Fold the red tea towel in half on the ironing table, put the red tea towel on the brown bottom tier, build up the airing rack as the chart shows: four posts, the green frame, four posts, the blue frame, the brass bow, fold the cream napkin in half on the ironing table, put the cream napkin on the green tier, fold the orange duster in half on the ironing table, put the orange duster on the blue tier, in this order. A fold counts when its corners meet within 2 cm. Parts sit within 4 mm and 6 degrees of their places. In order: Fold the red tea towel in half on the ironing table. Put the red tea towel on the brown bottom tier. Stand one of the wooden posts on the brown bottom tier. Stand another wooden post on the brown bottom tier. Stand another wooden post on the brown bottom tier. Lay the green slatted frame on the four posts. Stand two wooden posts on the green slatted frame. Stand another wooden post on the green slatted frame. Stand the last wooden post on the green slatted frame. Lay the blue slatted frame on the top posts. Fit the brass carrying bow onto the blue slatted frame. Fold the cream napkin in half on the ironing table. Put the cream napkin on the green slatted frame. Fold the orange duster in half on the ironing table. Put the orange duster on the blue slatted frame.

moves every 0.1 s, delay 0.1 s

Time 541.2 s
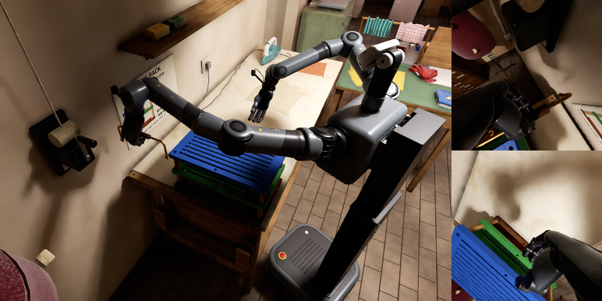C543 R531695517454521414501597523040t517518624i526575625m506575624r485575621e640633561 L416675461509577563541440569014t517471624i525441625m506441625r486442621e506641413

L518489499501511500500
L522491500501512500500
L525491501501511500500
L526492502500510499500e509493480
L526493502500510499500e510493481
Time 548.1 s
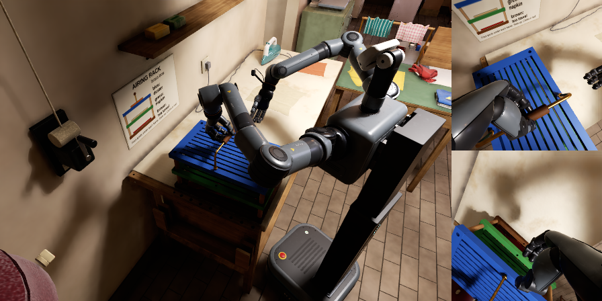C543 R531695517454521414501597523040t517518624i526575625m506575624r485575621e639633561 L503683467567574496567437460014t517471624i525441625m506441624r486442621e527633376

L500501500
L500501500
hold
L501501500
hold
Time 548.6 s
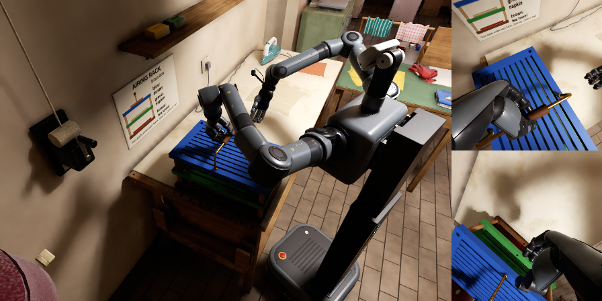C543 R531695517454521414501597523040t517518624i526575625m506575624r485575621e639633561 L503683467567574496567437460014t517471624i525441625m506441624r486442621e527633376

L500501500
L500501500
L500501500
L500501500
L500501500
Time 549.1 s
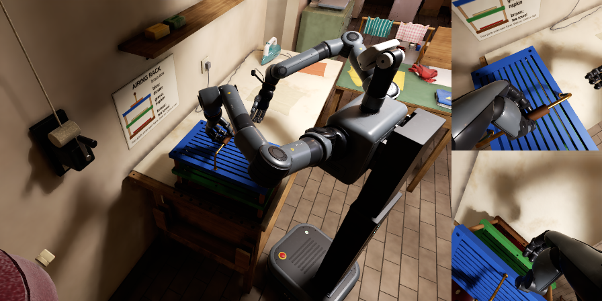C543 R531695517454521414501597523040t517518624i526575625m506575624r485575621e639633561 L503684467567574496567437460014t517471624i525441625m506441624r486442621e527633376

L501501500
L501502500
L500502500
L500499500
hold
hold
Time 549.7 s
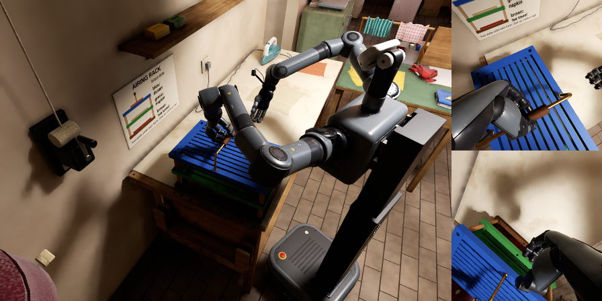C543 R531695517454521414501597523040t517518624i526575625m506575624r485575621e639633561 L503684467567574496567437460014t517471624i525441625m506441624r486443621e527633376

L500500500
hold
hold
Lt502480494i499511496m500505498r500503499
Lt500495499i500503499m500501499r500501500
Lt500501500i500499500m500499500r500499500
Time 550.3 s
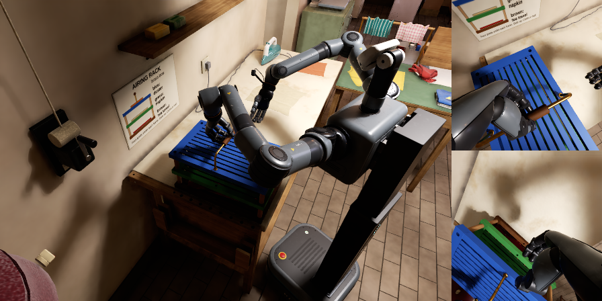C543 R531695517454521414501597523040t517518624i526575625m506575624r485575621e639633561 L503684467567574496567437460014t517472624i525441625m506441624r486442621e527633376

Lt500501500i500498500m500498500r500498500
Lt500501500i500498500m500498500r500498500
Lt500502500i500498500m500497500r500497500
Lt500505499i501492499m500493500r499492500
Lt500510499i501487499m500488500r499492500
Lt500511499i501485499m500487500r499488500
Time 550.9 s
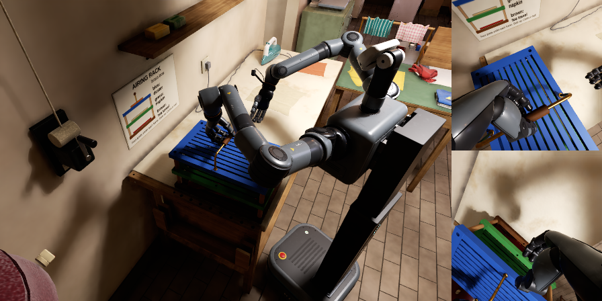C543 R531695517454521414501597523040t517518624i526575625m506575624r485575621e639633561 L503684467567574496567437460029t517478623i525432625m506433624r486434621e527633376

Lt500506500i501490500m500490500r499490500
Lm500494500r499491500
hold
hold
hold
hold
